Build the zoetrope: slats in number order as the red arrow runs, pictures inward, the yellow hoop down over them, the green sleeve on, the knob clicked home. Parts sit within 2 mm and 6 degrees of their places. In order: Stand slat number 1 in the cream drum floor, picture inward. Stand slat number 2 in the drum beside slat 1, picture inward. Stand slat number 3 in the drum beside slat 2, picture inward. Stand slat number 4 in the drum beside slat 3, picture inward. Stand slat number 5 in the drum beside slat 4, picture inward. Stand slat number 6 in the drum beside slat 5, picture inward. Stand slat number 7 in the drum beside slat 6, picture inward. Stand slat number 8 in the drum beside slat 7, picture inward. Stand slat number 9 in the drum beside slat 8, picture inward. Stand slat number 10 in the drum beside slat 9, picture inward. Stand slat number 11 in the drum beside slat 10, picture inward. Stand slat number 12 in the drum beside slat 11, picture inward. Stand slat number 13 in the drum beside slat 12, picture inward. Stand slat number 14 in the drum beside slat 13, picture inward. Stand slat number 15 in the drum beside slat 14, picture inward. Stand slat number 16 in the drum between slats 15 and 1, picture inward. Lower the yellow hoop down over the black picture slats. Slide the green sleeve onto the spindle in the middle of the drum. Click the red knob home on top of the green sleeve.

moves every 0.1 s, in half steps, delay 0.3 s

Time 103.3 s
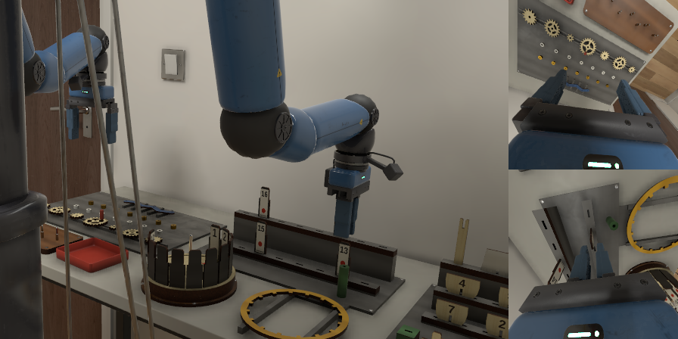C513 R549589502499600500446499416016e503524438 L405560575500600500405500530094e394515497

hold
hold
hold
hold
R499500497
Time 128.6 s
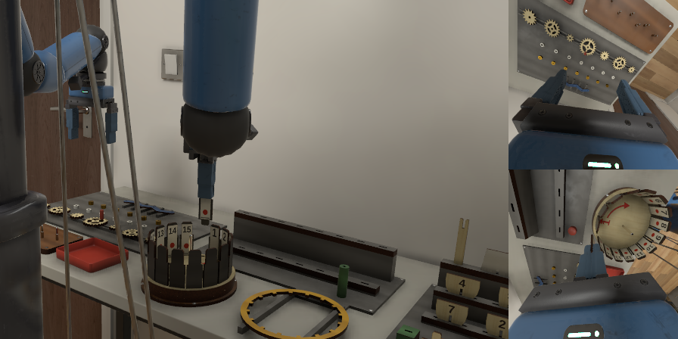C513 R479579515500600499483499402003e488525436 L405560575500600500405500530094e394515497

R500518500
R500508500
R500502500
hold
hold
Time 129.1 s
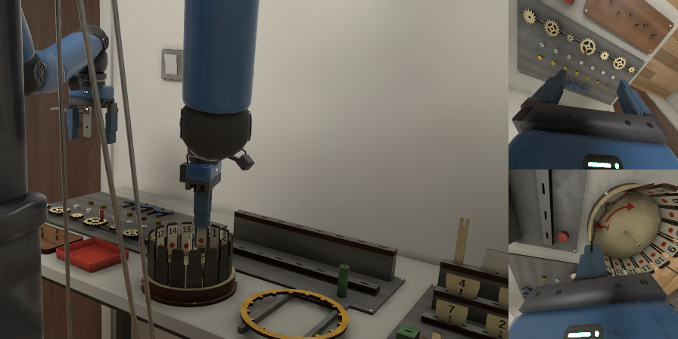C513 R478589514500600500482500402003e489525435 L405560575500600500405500530094e394515497

R500500500
R500502500
R500506500
R500510500
R500514500
R500516500
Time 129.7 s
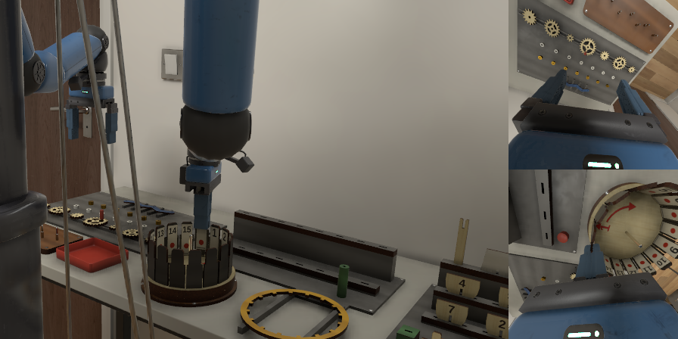C513 R478591514500600500482499402003e489525435 L405560575500600500405500530094e394515497

hold
R500502500
hold
hold
R500500500501500498513
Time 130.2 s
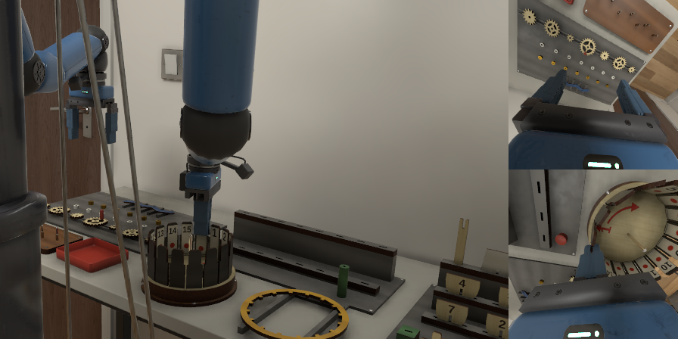C513 R478593514500600500482500402003e489525435 L405560575500600500405500530094e394515497

hold
hold
hold
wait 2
R500498500
R500490500
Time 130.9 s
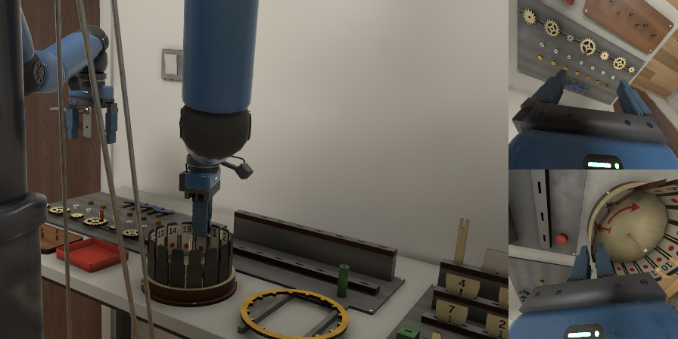C513 R478593514501600500482500402016e488525435 L405560575500600500405500530094e394515497

R500480500500500500518
R501468498
R502460496
R513460490499502502500
R530464482499506502500
R550476470500510500500
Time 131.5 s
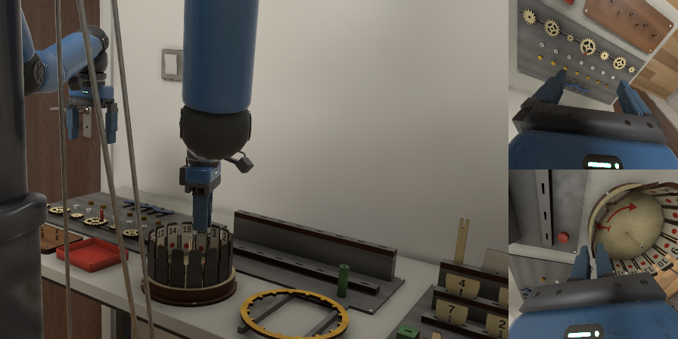C513 R479587514501600500482500402023e489525435 L405560575500600500405500530094e394515497

R570490459501514498500
R588500449500518500500
R600510441500520500500
R606528437500522500500
R608546438499522497500
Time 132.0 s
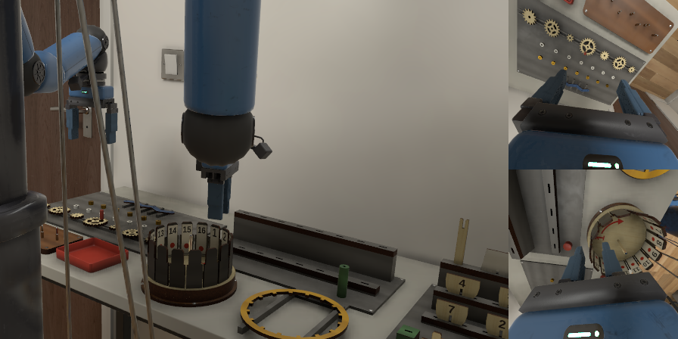C513 R492581506500600500474500404034e491526425 L405560575500600500405500530094e394515497

R605566439499522497500
R600578441501520498500
R588576449501518498500
R570566459499514497500
R549548473499508497500
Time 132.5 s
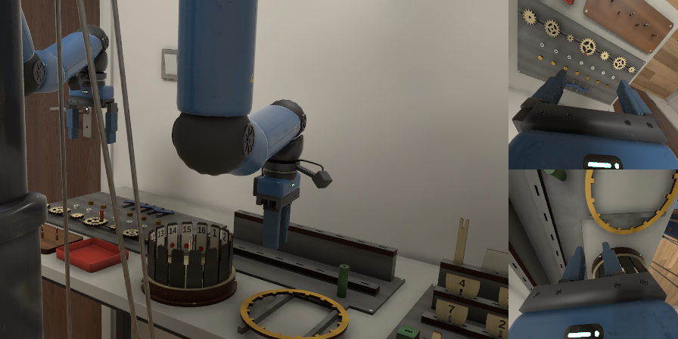C513 R523595488499600501453500412034e488526417 L405560575500600500405500530094e394515497

R529528484499504497500
R514512493
R503504497
R500500500500502500500
hold
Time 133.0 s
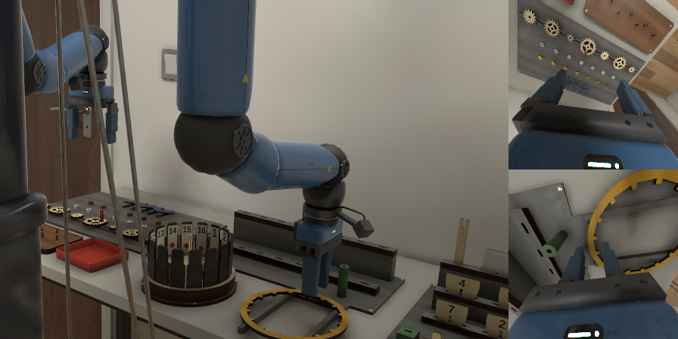C513 R535607481500600500446500416034e489526419 L405560575500600500405500530094e394515497

hold
hold
R500502500
R500506500
R498512499
R498518499
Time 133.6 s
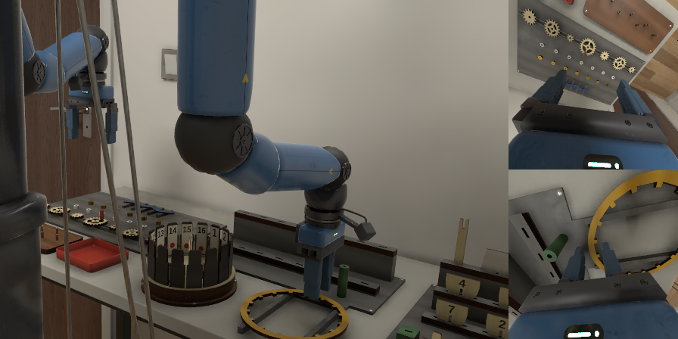C513 R535607481500600500446500416034e489526419 L405560575500600500405500530094e394515497

R500514500
R500508500500500500466
R500504500
hold
hold
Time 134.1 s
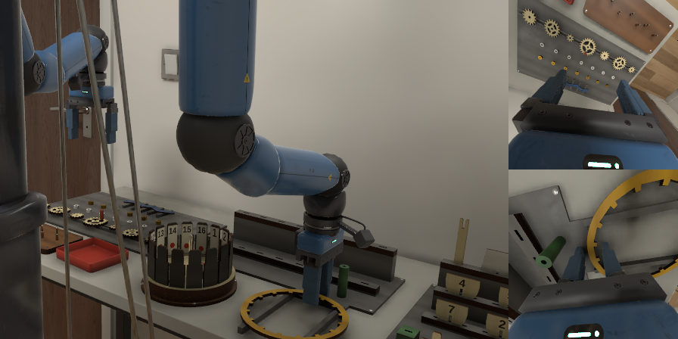C513 R535610481500600500446500416034e490526420 L405560575500600500405500530094e394515497

hold
hold
hold
hold
R500498500
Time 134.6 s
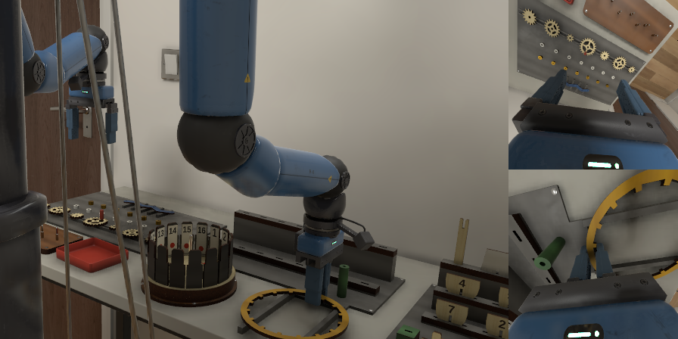C513 R535611481500600500446500416015e490526420 L405560575500600500405500530094e394515497

R500490500
R498480499
R498464499
R495446502
R482426512500500500500
R466412522
R446412533
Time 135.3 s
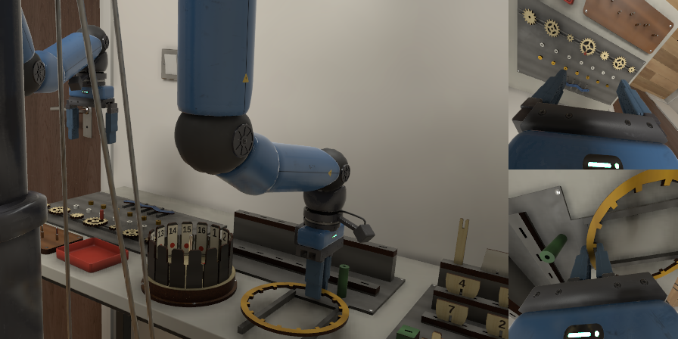C513 R534603481500600500446500416015e489526418 L405560575500600500405500530094e394515497

R428420545
R412438555
R403456562
R399476565
R399492565501498503500
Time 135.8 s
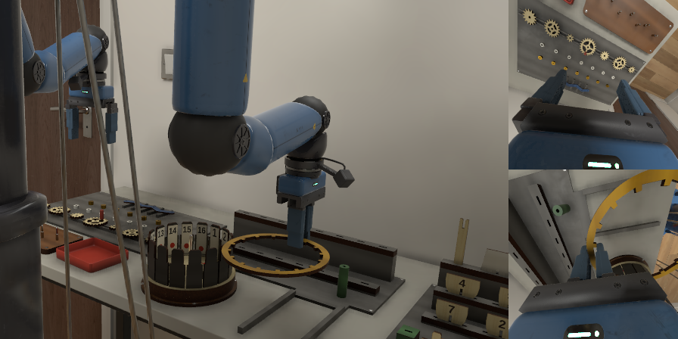C513 R518581491501600500446501416015e489526417 L405560575500600500405500530094e394515497

R408510560
R418522552
R437528540
R455528528
R475524517
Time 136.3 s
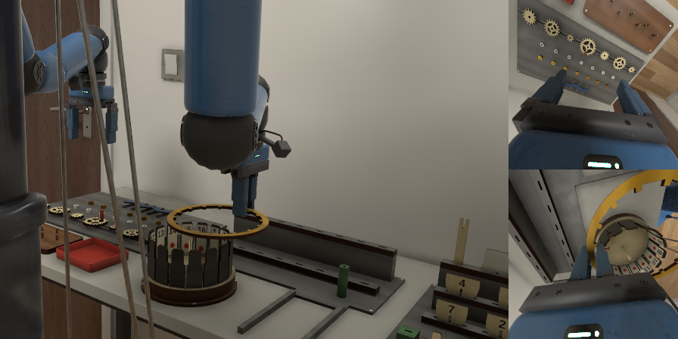C513 R495580506501600500446500416015e491526428 L405560575500600500405500530094e394515497

R490520509
R497512501
hold
R500502500
hold
